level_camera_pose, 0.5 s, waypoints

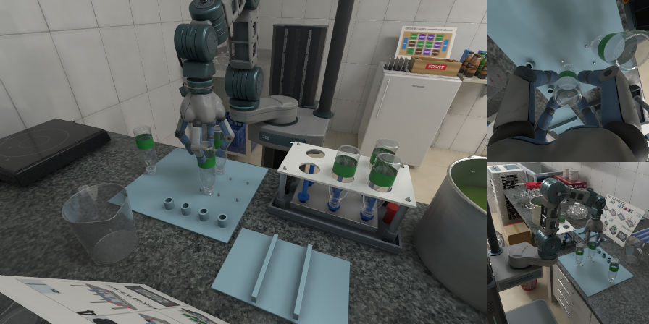R -97 327 560, 0 100 0, 99 0 -15, 56, tips 0 -37 157, 37 0 157, 0 38 157, -37 0 157. Base. Camera 484, 1 55 84, 100 -1 0
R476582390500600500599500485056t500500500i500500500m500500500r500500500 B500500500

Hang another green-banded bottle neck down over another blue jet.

R476581390500600500599500485029t500510498i487500497m500487497r514500496
